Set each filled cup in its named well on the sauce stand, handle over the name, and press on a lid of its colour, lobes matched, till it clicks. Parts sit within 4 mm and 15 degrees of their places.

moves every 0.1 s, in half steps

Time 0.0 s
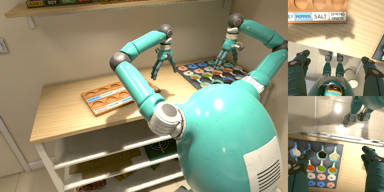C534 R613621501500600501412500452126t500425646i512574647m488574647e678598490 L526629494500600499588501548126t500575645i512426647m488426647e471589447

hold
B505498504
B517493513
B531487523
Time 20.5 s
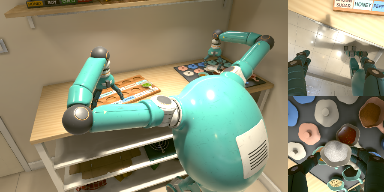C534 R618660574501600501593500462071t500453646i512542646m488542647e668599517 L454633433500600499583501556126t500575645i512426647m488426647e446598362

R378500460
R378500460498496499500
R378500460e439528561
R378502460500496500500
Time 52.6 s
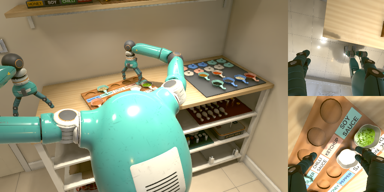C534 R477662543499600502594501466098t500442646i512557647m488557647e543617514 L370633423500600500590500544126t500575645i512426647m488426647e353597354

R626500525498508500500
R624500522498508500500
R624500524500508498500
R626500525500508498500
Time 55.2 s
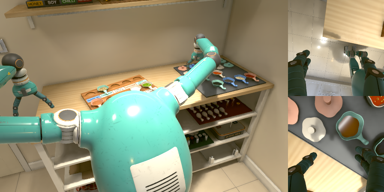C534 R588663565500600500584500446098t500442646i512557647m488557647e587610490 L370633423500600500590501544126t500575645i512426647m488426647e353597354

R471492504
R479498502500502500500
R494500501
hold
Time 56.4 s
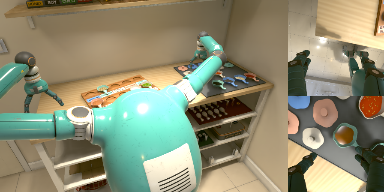C534 R596662569500600500583500444098t500442646i512557647m488557647e597610494 L382633427500600500590501544126t500575645i512426647m488426647e363597358

B497470500
B497474500
B498480500
B499487500
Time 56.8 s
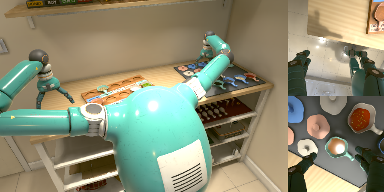C534 R607662573500600500583500444098t500442646i512557647m488557647e608610498 L393632431499600500590501544126t500575645i512426647m488426647e374597362

hold
hold
hold
hold
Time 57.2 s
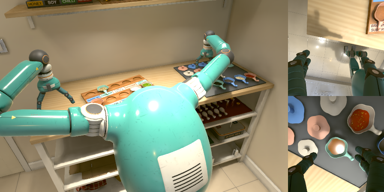C534 R606661573500600500583500445098t500442646i512557647m488557647e609610498 L392633431500600500590501544126t500575645i512426647m488426647e375597362

hold
hold
hold
hold
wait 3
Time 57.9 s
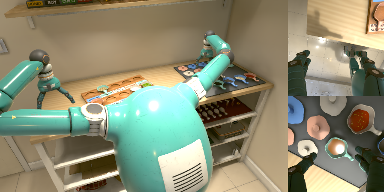C534 R607662573500600500583500445098t500442646i512557647m488557647e609610498 L393633431500600500590501544126t500575645i512426647m488426647e375597362

R500522498t500506500i500497500m500497500
R500542498i500496500m500496500
R500548498i500496500
R500542500i500496500m500496500
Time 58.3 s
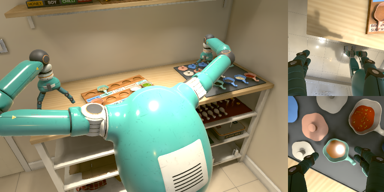C534 R607669573500600500583500445090t500447646i512554647m488554647e610611498 L393633431500600500590501544126t500575645i512426647m488426647e375597362

R500532500i500496500m500496500
R500524500t500501500i500496500m500496500
R500512500t500502500i500496500m500496500
Rt500503500i500495500m500496500
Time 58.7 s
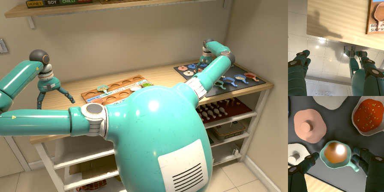C534 R607674573500600500583500445084t500448646i512549647m488550647e610612498 L393633431500600500590501544126t500575645i512426647m488426647e375597362

Rt500503500i500495500m500496500
Rt500503500i500495500m500495500
Rt500503500i500495500
Rt500503500i500495500m500495500
Rt500503500i500495500m500495500
Rt500499500i500500499m500495500
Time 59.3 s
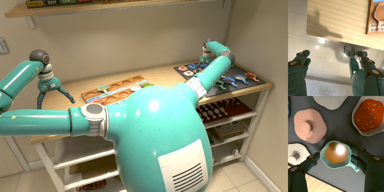C534 R607674573500600500583500445073t500452645i512543647m488543647e610612498 L393633431500600500590501544126t500575645i512426647m488426647e375597362

Ri500501500m500495500
Rt500503500i500498500m500499500
R500498500t500508500i500495500m500497500
R500482500t500510500i500494500
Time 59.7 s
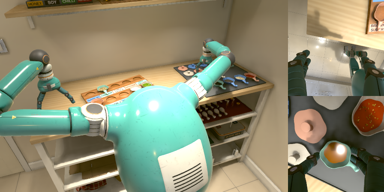C534 R607674573500600500583500445073t500451645i512542647m488541647e610612498 L393633431500600500590501544126t500575645i512426647m488426647e375597362

R496462497i500494500m500495500
R485444493
R468436487500498500500m500494499
R432454472500496500500
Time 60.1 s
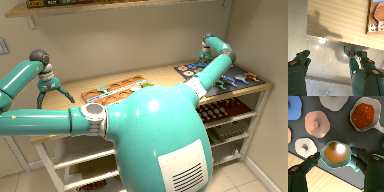C534 R603663571500600500584500445071t500453646i512542647m488542647e611609496 L393633431500600500590501544126t500575645i512426647m488426647e375597362

R400480459500496500500
R386496451498494500500
R384500451498494500500
R384502451498494500500
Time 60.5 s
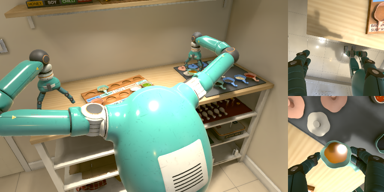C534 R580660562501600500586499448071t500453646i512542647m488541647e612606494 L393633431500600500590501544126t500575645i512426647m488426647e375597362

R382502451500494502500
R384502451500494502500
R386500451498492502500e473516533
R383500453498492500500e463518541
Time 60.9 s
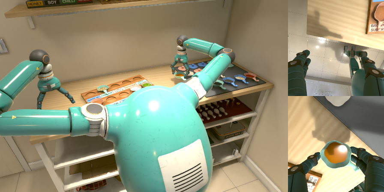C534 R555660551500600501588500453071t500453646i512542647m488541647e609609498 L393633431500600500590501544126t500575645i512426647m488426647e375597362

R381500453500492500500
R384502451498492500500
R384502451498492502500
R383502453500492500500
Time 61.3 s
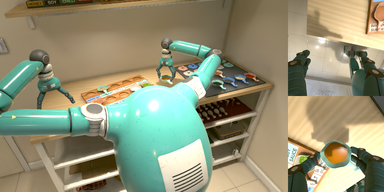C534 R529660540500600500591500458071t500453646i512542647m488541647e596614510 L393633431499600500590501544126t500575645i512426647m488426647e375597362

R383500453500492500500
R384500451500492500500e409518544
R383500453500492502500e398506538
R383500453500494502500e396490529
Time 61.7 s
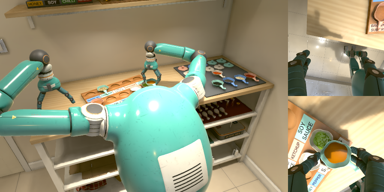C534 R503661530500600501593500464071t500453646i512542647m488541647e576618520 L393633431499600499590501544126t500575645i512426647m488426647e375597362

R383500453500494500500e391488522
R384500451500492500500e386496515
R382500451500492502500e384494506
R383498453500494502500e384482496
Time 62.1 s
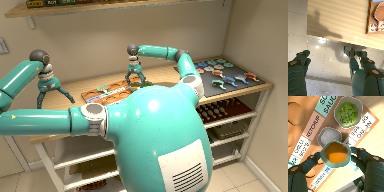C534 R477660519501600501595500469071t500453646i512542647m488541647e551616523 L393633431499600499590501544126t500575645i512426647m488426647e375597362

R385500453500494500500e386480486
R387500454500494500500
R393500457
R408502462500496502500
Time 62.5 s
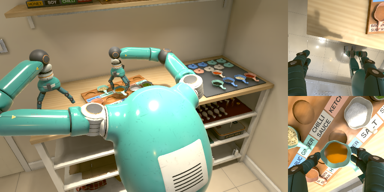C534 R453661509501600501596499472071t500453646i512542647m488541647e526613518 L393633431500600500590501544126t500575645i512426647m488426647e375597362

R427504470
R451510480502498502500
R473514490
R489510496
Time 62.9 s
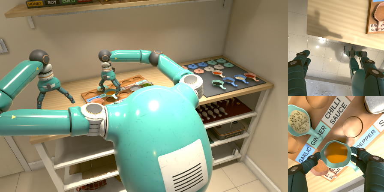C534 R441663504501600501597500474071t500453646i512542647m488541647e515614514 L393633431500600500590501544126t500575645i512426647m488426647e375597362

R498504500
hold
hold
hold
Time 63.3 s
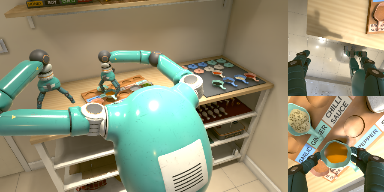C534 R441663504500600501597500474071t500453646i512542647m488541647e515614514 L393633431500600500590501544126t500575645i512426647m488426647e375597362

R500508500
R498518500498498500500
R498524502
R500526502498498500500
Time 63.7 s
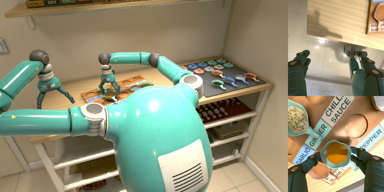C534 R441667504500600500597500475071t500453646i512542647m488541647e515616514 L393633431500600500590501544126t500575645i512426647m488426647e375597362

R500524500
R500520500
R500514500
R500510500
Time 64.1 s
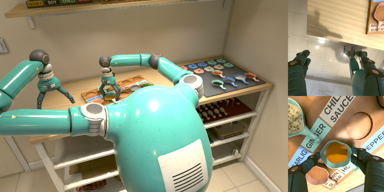C534 R441671504500600500597500476071t500453646i512542647m488541647e515619514 L393633431500600500590501544126t500575645i512426647m488426647e375597362

R500506500
hold
hold
R500498500t500505500i500495500m500496500
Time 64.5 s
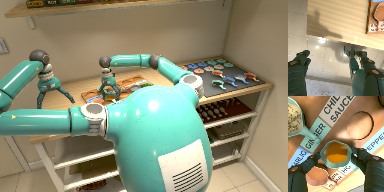C534 R441671504500600500597500476071t500453646i512542647m488541647e515619514 L393633431500600500590501544126t500575645i512426647m488426647e375597362

Rt500502500i500498500m500499500
R500498500t500499500i500501500m500501500
Rt500498500i500502500m500502500
Rt500497500i500504500m500503500
Rt500496500i500505500m500505500
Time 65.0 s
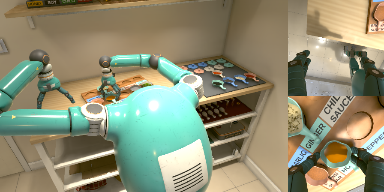C534 R441671504500600500597500476075t500451646i512544647m488543647e515619514 L393633431500600500590501544126t500575645i512426647m488426647e375597362

R500498500t500488500i500513500m500514500
R500484500t500492500
R502466500
R523456505
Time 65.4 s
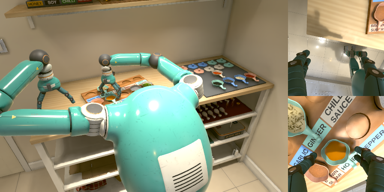C534 R441668504500600500597500476096t500442646i512556647m488556647e515617514 L393633431500600500590501544126t500575645i512426647m488426647e375597362

R551458511500502498500
R584472518
R610490521500504500500
R626500524
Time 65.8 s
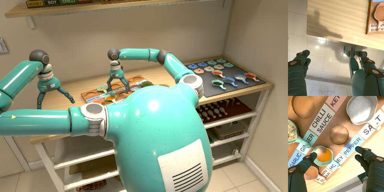C534 R454661507501600500597500474097t500442646i512556647m488557647e531614520 L393633431500600500590500544126t500575645i512426647m488426647e375597362

R630500525498504500500
R628500525498506498500
R628500525498506498500
R625502526500504500500
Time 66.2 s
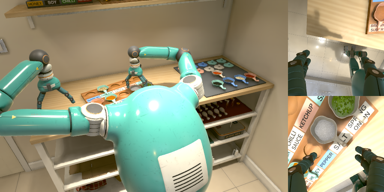C534 R486661513500600500595500470097t500442646i512557647m488557647e559615523 L393633431500600500590500544126t500575645i512426647m488426647e375597362

R625502526500504500500e632484473
R628500525498506498500
R626498524498506498500
R625498526500506500500
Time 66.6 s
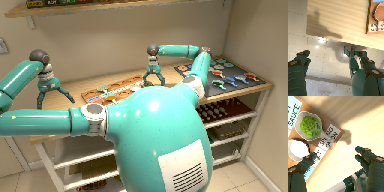C534 R513661519500600500594500466097t500442646i512557647m488557647e588611514 L393633431500600500590500544126t500575645i512426647m488426647e375598362

R627500527500506500500
R626500524500506500500
R625498526500506500500
R625498526500508500500
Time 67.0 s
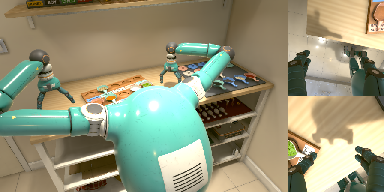C534 R541662525500600500593500462097t500442646i512557647m488557647e610604495 L393633431500600500590500544126t500575645i512426647m488426647e375598362

R625498526
R625500526500506498500
R627500527502506498500e531466423
R627500527502506500500
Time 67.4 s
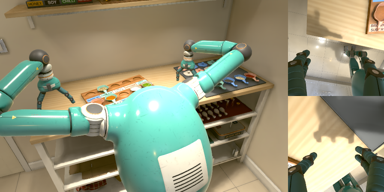C534 R568662530500600500591500458097t500442646i512557647m488557647e620595476 L393633431500600500590500544126t500575645i512426647m488426647e375597362

R627498527502506500500
R627500527500506498500
R627498527500504498500
R623500526500504500500
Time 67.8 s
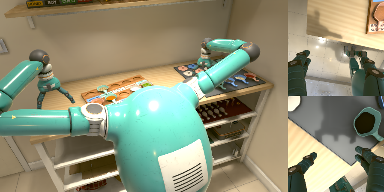C534 R596661536500600500589500454097t500442646i512557647m488557647e622591466 L393633431500600500590500544126t500575645i512426647m488426647e375597362

R617500525502504500500e504504493
R604504522e504510501
R584508518500502498500
R557514512
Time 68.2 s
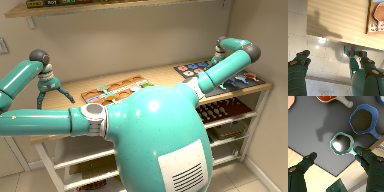C534 R619662541499600500588500452097t500442646i512557647m488557647e623592466 L393633431500600500590501544126t500575645i512426647m488426647e375598362

R531520507
R513516505
hold
hold
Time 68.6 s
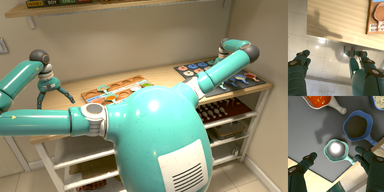C534 R623665542500600499588500452097t500442646i512557647m488557647e623593468 L393633431500600500590501544126t500575645i512426647m488426647e375597362

hold
hold
R499510496t500507500i500496500m500495500
R498522491502500500500
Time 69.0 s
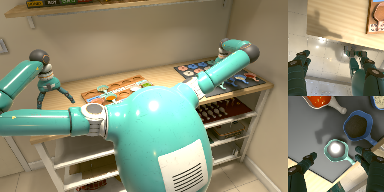C534 R623666542500600500588500452096t500443646i512556647m488556647e623593468 L393633431500600500590501544126t500575645i512426647m488426647e375597362

R497530493i500496500
R498532498t500502500i500496500m500495500
R500530500i500496500m500495500
R500522500i500496500m500495500
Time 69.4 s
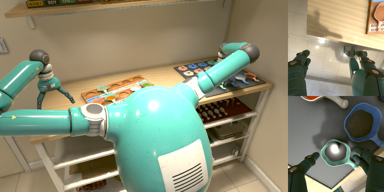C534 R623673541500600500588500452085t500448646i512551647m488550647e623593468 L393633431500600500590501544126t500575645i512426647m488426647e375597362

Rt500502500i500495500m500495500
Rt500503500i500495500m500495500
R500500500t500504500i500495500m500495500
Ri500495500m500495500
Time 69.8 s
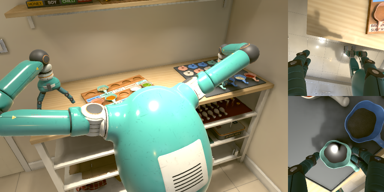C534 R623674541500600500588500452077t500451646i512546647m488545647e623593468 L393633431500600500590501544126t500575645i512426647m488426647e375597362

Rt500503500i500495500m500495500
Rt500503500i500495500m500495500
Rt500499500i500495500m500495500
Rt500501500i500499500m500499500
Rt500506500i500497500m500497500
Rt500509500m500497500
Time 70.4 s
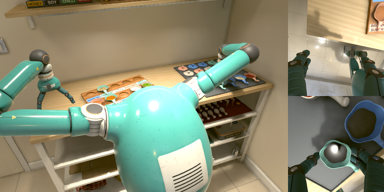C534 R623674541500600500588500452072t500452646i512542647m488541647e623593468 L393633431500600500590501544126t500575645i512426647m488426647e375597362

R498496500i500497500
R498480500i500494499m500494499
R496460499
R483442503
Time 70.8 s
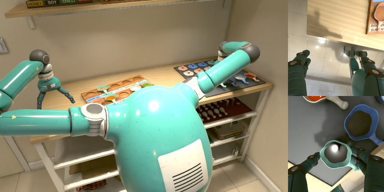C534 R622668541500600500588500452070t500453646i512541646m488541647e623592467 L393633431500600500590501544126t500575645i512426647m488426647e375597362

R460436508500498500500t500507500
R421458516500496500500e499508514
R387484523498496500500
R374498527498494500500
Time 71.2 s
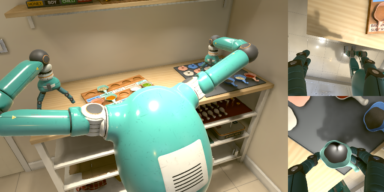C534 R603660545500600500589500454070t500453646i512541646m488540646e622593470 L393633431500600500590501544126t500575645i512426647m488426647e375597362

R372500526500494500500
R370500526500494500500
R370500526500494500500
R371502528500492502500
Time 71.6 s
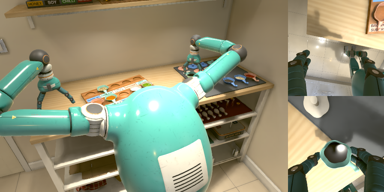C534 R575660550501600501591500459070t500453646i512541646m488540646e617599484 L393633431499600500590501544126t500575645i512426647m488426647e375597362

R371502528500492502500
R371500528500494500500e440540583
R372500526500494500500e428534581
R370500526500492500500e417528576
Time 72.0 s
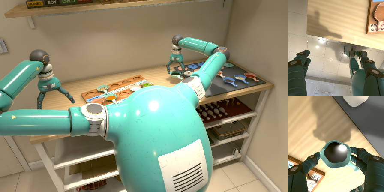C534 R547660556500600501593500463070t500453646i512541646m488540646e604608502 L393633431499600499590501544126t500575645i512426647m488426647e375597362

R370502528500492500500
R371500528500492500500
R374500527500494500500
R372500526502494500500
